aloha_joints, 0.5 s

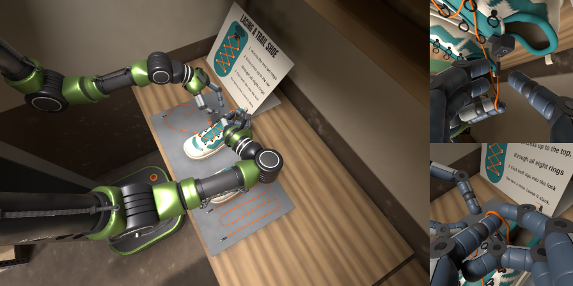R joints 8 15 74 78 -110 19, 592 -71 215, 43 81 -40, 83 -53 -19, 0, tips 0 -8 145, 12 6 145, -12 -21 98. L joints -16 -4 104 2 -39 -120, 565 -1 190, 34 -70 -63, 90 43 1, 18, tips 0 16 146, 12 -19 146, -12 -19 147. Torso joints 743. Base. Camera 356 -367 800, 19 36 -91, 88 -47 0
[-0.275, -0.067, 1.814, 0.028, -0.675, -2.089, 0.14, 0.000, 0.016, 0.146, 0.012, -0.019, 0.146, -0.012, -0.019, 0.147, 0.145, 0.269, 1.288, 1.367, -1.918, 0.331, 0.00, 0.000, -0.008, 0.145, 0.012, 0.006, 0.145, -0.012, -0.021, 0.098, 0.743, 0.000, 0.000, 0.000]

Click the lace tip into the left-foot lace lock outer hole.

[-0.275, -0.067, 1.814, 0.029, -0.675, -2.090, 0.14, 0.000, 0.016, 0.146, 0.012, -0.019, 0.146, -0.012, -0.020, 0.146, 0.145, 0.269, 1.280, 1.364, -1.917, 0.322, 0.00, 0.000, -0.007, 0.145, 0.012, 0.004, 0.145, -0.012, -0.022, 0.097, 0.743, 0.000, 0.000, 0.000]
